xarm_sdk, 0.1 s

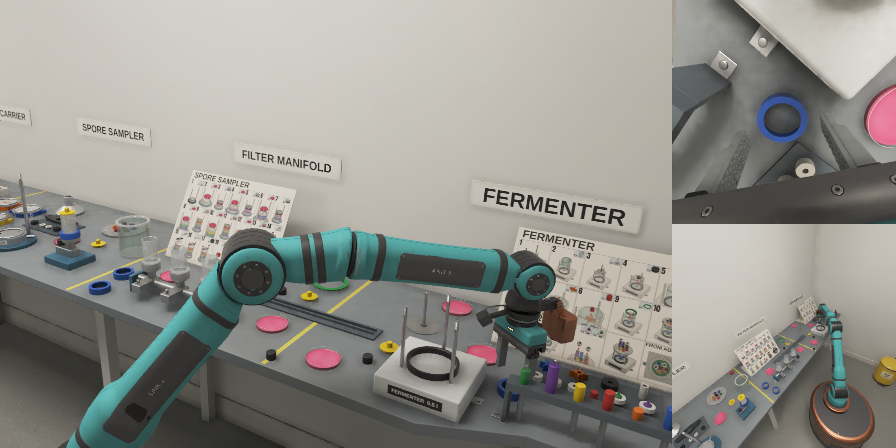R 826 -494 54, 0 0 -100, 30 95 0, 74. Base. Camera -168 -1050 745, 62 72 -33, 76 -64 3
arm.set_servo_cartesian([826.3, -494.1, 54.4, -180.0, -0.2, 162.4])
arm.set_gripper_position(572)
base.move(0.0, 0.0, 0.0)

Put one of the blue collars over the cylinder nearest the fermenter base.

arm.set_servo_cartesian([826.5, -495.1, 50.2, -179.9, -0.1, 162.5])
base.move(0.0, 0.1, 0.0)
